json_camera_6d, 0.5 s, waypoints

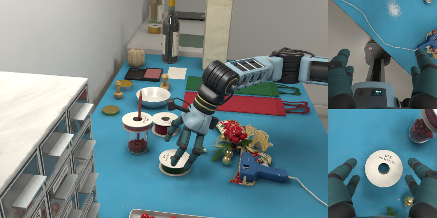R 36 108 951, -45 82 36, -14 -47 87, 91, tips 19 -53 131, 19 53 131, -19 53 131, -19 -54 132. L 396 14 570, -3 88 47, -61 -39 69, 112, tips 19 66 131, 19 -66 131, -19 -66 131, -19 66 131. Camera 594, 3 -88 -47
{"right": {"position": [0.036, 0.108, 0.951], "rotation": [-0.882, -0.339, -0.327, -0.144, -0.467, 0.873], "gripper": 0.091, "thumb": [0.019, -0.053, 0.131], "index": [0.019, 0.053, 0.131], "middle": [-0.019, 0.053, 0.131], "ring": [-0.019, -0.054, 0.132]}, "left": {"position": [0.396, 0.014, 0.570], "rotation": [-0.791, 0.270, -0.550, -0.612, -0.385, 0.691], "gripper": 0.112, "thumb": [0.019, 0.066, 0.131], "index": [0.019, -0.066, 0.131], "middle": [-0.019, -0.066, 0.131], "ring": [-0.019, 0.066, 0.131]}}

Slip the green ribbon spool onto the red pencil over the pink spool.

{"right": {"position": [0.035, 0.133, 0.967], "rotation": [-0.878, -0.343, -0.333, -0.144, -0.475, 0.868], "gripper": 0.090, "thumb": [0.019, -0.054, 0.131], "index": [0.019, 0.053, 0.131], "middle": [-0.019, 0.052, 0.131], "ring": [-0.019, -0.052, 0.132]}, "left": {"position": [0.396, 0.014, 0.570], "rotation": [-0.791, 0.269, -0.550, -0.611, -0.387, 0.690], "gripper": 0.112, "thumb": [0.019, 0.066, 0.131], "index": [0.019, -0.066, 0.131], "middle": [-0.019, -0.066, 0.131], "ring": [-0.019, 0.066, 0.131]}}
